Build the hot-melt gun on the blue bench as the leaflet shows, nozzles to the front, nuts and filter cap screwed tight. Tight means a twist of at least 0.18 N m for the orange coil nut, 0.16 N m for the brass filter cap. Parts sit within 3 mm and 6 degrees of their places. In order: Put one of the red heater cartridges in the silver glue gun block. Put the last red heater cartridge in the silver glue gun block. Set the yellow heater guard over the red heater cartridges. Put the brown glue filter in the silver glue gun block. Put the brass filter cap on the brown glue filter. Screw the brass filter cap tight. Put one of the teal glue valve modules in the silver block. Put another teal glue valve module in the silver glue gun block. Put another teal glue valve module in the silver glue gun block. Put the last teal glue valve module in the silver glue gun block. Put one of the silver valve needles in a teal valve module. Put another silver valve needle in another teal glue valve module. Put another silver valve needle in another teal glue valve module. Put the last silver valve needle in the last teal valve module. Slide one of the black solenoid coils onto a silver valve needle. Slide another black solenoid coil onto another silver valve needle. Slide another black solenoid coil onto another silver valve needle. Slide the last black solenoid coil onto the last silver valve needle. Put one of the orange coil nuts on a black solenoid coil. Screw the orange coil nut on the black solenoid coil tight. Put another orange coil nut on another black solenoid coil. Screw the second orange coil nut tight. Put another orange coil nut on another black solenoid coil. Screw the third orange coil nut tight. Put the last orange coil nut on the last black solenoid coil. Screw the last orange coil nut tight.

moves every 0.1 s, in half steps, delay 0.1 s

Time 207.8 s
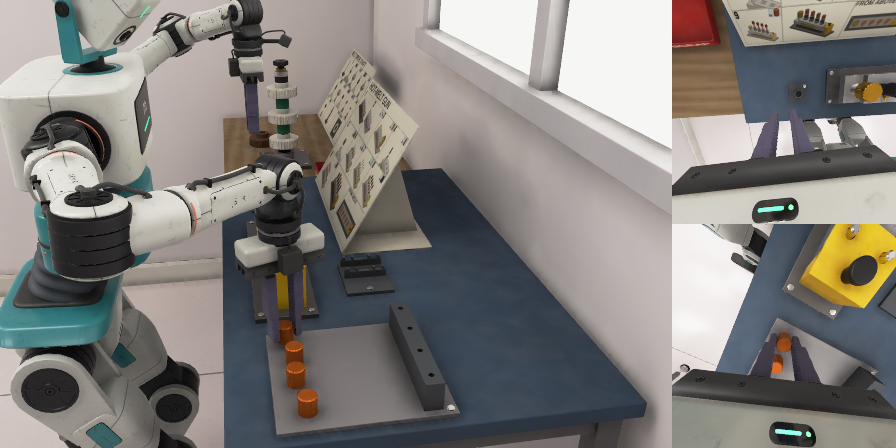C525 R479653470500600500588500547027e434579411 L453616622500600500523500403021e401569673

R497412524500496500500e517468513
R496404544500472500500
R492406559499446503500
R491416575499432503500
R491428587500428500500
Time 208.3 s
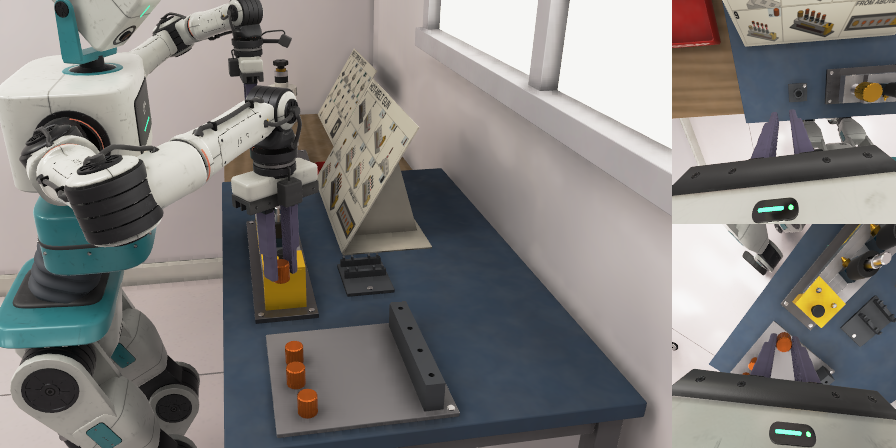C525 R478629482500600500571500570027e440571415 L453616622500600500523500403021e401569673

R488440597500430500500e559448565
R488450603501432502500e558448573
R487458608503432501500
R488466609502432499500
R488472609502432499500
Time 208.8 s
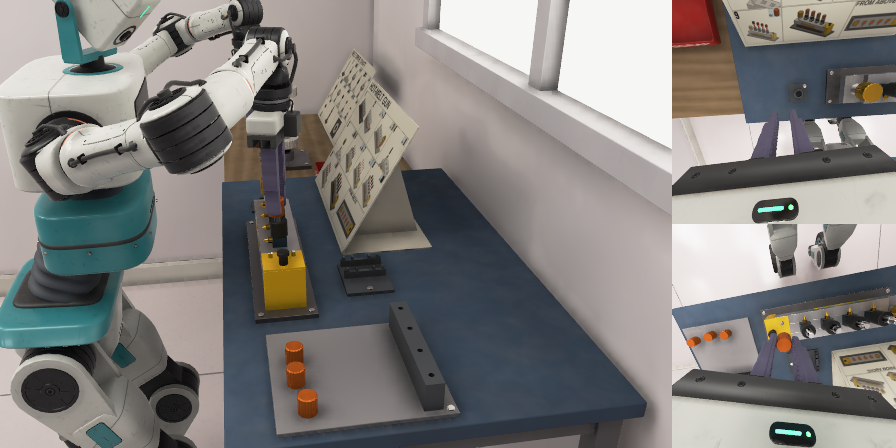C525 R475614510500600499511501599027e457557435 L453616622500600500523500403021e401569673

R487478612501432502500e544476601
R485486614500430500500e537482606
R487492614502426499500e531492606
R488498609502422499500e523502602
R490504602502426499500e516506598
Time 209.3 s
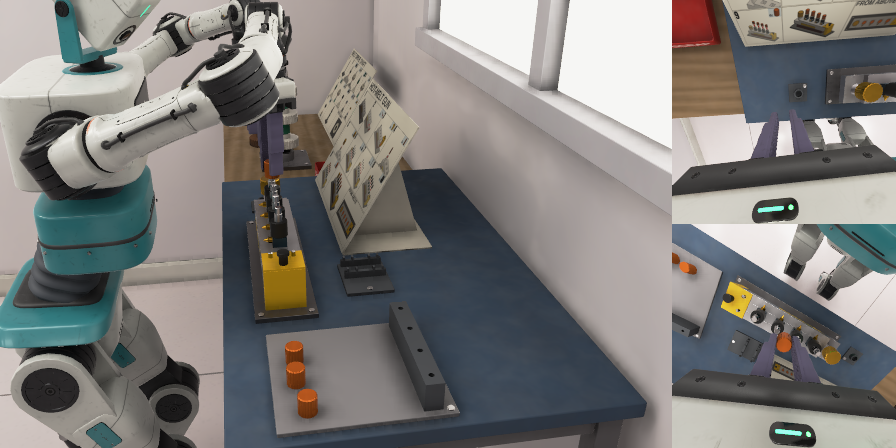C525 R471609541500600499444501583027e469552465 L453615622500600500523500403021e401569673

R490514592502454499500
R492522578504482499500
R497526549
R500526519
R501516504
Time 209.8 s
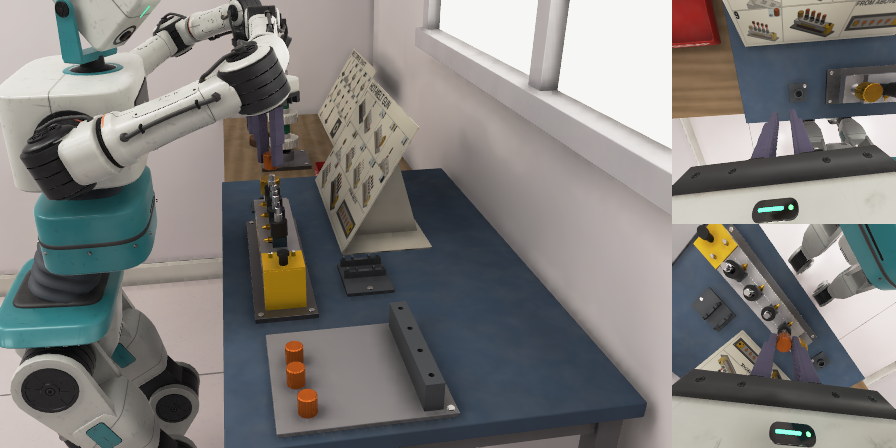C525 R468614561500600500422500563027e472555487 L453616623500600500523500403021e401569673

R502506499
hold
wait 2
R499504498
R499508498
R501512497
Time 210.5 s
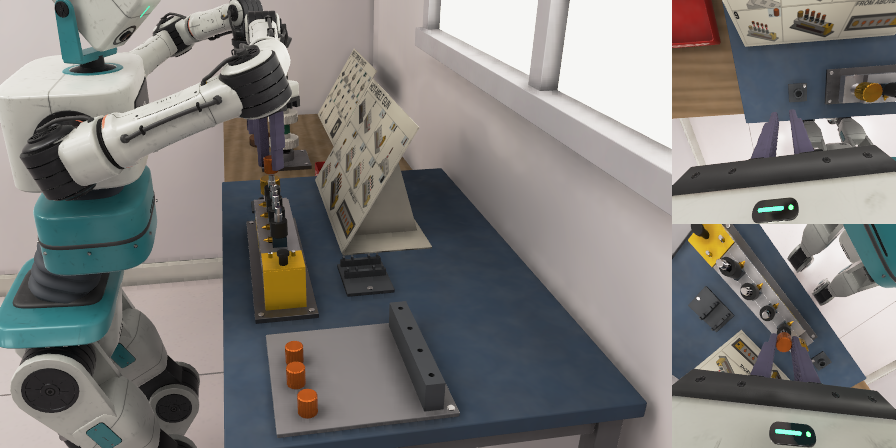C525 R469616561500600500423500563027e472556487 L453616622500600500523500403021e401569673

R502514499
R500520500
R500526500e503506501
R500520500
R500512500
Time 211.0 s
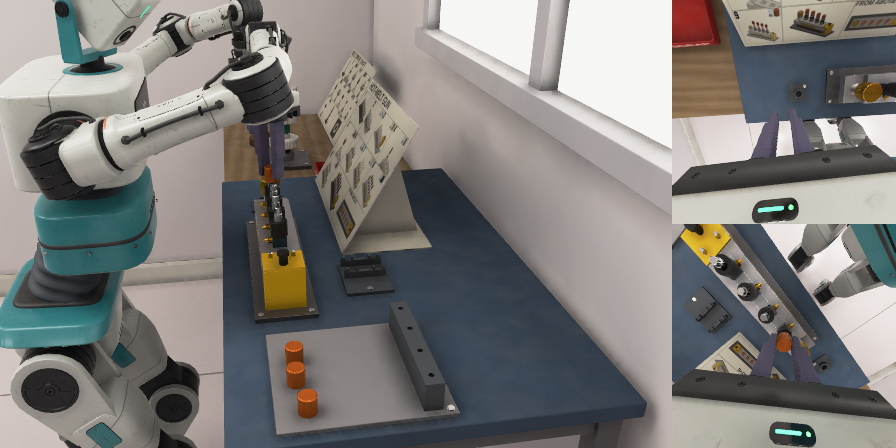C525 R469621561500600500423500563027e473558486 L453615622500600500523500403021e401569673

R500506500
hold
hold
R500502500500530500500
R500502500500564500500
